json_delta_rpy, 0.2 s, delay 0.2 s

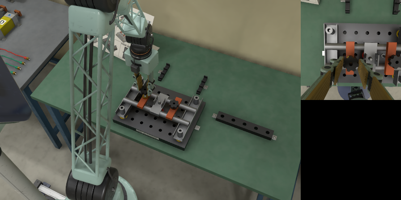R 558 -100 175, -1 -1 -100, -44 -90 1, 44. Base. Camera -335 -282 1368, 57 10 -82, 12 -99 -4

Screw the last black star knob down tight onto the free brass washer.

{"arm": {"grip": 0.19}}
